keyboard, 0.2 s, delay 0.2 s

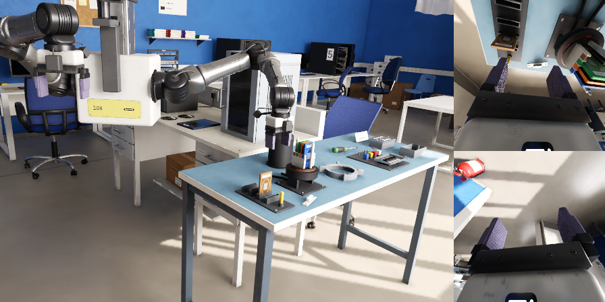R -404 157 932, 0 100 0, 100 0 -2, 94. L 206 373 1311, 1 100 0, 77 -1 63, 72. Base. Camera 575, 1 30 95, 100 -5 0

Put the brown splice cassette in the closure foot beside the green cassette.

L> a13 f24 s12
